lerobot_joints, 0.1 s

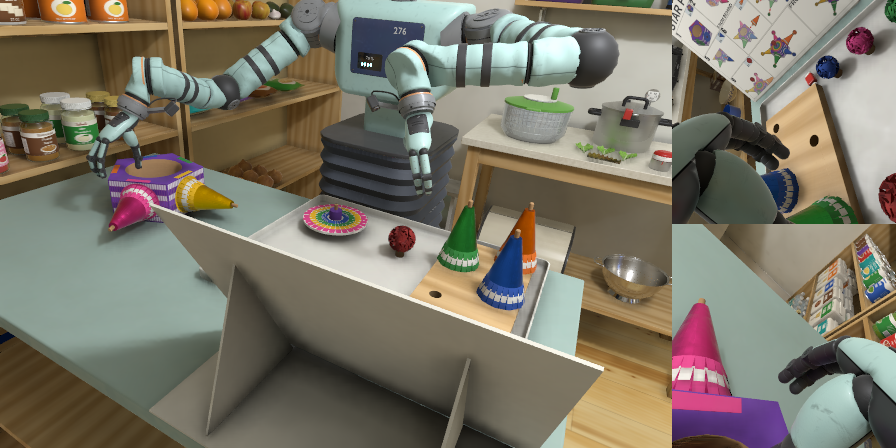R joints 38 36 -10 81 54 -90 50, 599 -346 113, 0 0 -100, 98 -17 0, 65, tips 12 0 105, 18 78 105, 3 79 105. L joints 74 64 -73 126 104 -130 145, 412 243 179, -21 18 -96, -87 -48 10, 65, tips 13 0 104, 18 -78 105, 4 -78 105. Torso joints 331. Base. Camera 1159 483 470, -78 -43 -45, -50 86 6
{"right_j1.pos": 38.0, "right_j2.pos": 36.4, "right_j3.pos": -9.9, "right_j4.pos": 80.8, "right_j5.pos": 53.6, "right_j6.pos": -90.5, "right_j7.pos": 50.2, "right_grip.pos": 81, "right_thumb_x.pos": 12.5, "right_thumb_y.pos": 0.4, "right_thumb_z.pos": 104.5, "right_index_x.pos": 18.0, "right_index_y.pos": 78.0, "right_index_z.pos": 105.2, "right_middle_x.pos": 3.2, "right_middle_y.pos": 78.7, "right_middle_z.pos": 105.4, "left_j1.pos": 73.9, "left_j2.pos": 64.4, "left_j3.pos": -73.4, "left_j4.pos": 125.7, "left_j5.pos": 104.4, "left_j6.pos": -129.7, "left_j7.pos": 145.2, "left_grip.pos": 81, "left_thumb_x.pos": 12.5, "left_thumb_y.pos": -0.2, "left_thumb_z.pos": 104.1, "left_index_x.pos": 18.0, "left_index_y.pos": -77.9, "left_index_z.pos": 105.0, "left_middle_x.pos": 3.7, "left_middle_y.pos": -78.1, "left_middle_z.pos": 105.1, "t1.pos": 330.8, "forward.pos": 0.0, "left.pos": 0.0, "turn_left.pos": 0.0}

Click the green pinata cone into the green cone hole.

{"right_j1.pos": 38.0, "right_j2.pos": 36.4, "right_j3.pos": -9.9, "right_j4.pos": 80.7, "right_j5.pos": 53.9, "right_j6.pos": -90.4, "right_j7.pos": 49.7, "right_grip.pos": 81, "right_thumb_x.pos": 12.6, "right_thumb_y.pos": 1.1, "right_thumb_z.pos": 104.4, "right_index_x.pos": 18.0, "right_index_y.pos": 78.0, "right_index_z.pos": 105.1, "right_middle_x.pos": 3.2, "right_middle_y.pos": 78.6, "right_middle_z.pos": 105.4, "left_j1.pos": 77.7, "left_j2.pos": 68.3, "left_j3.pos": -78.9, "left_j4.pos": 127.0, "left_j5.pos": 108.4, "left_j6.pos": -136.3, "left_j7.pos": 145.9, "left_grip.pos": 81, "left_thumb_x.pos": 12.6, "left_thumb_y.pos": -0.2, "left_thumb_z.pos": 104.2, "left_index_x.pos": 18.0, "left_index_y.pos": -78.1, "left_index_z.pos": 105.0, "left_middle_x.pos": 3.7, "left_middle_y.pos": -78.2, "left_middle_z.pos": 105.1, "t1.pos": 330.8, "forward.pos": 0.0, "left.pos": 0.0, "turn_left.pos": 0.0}
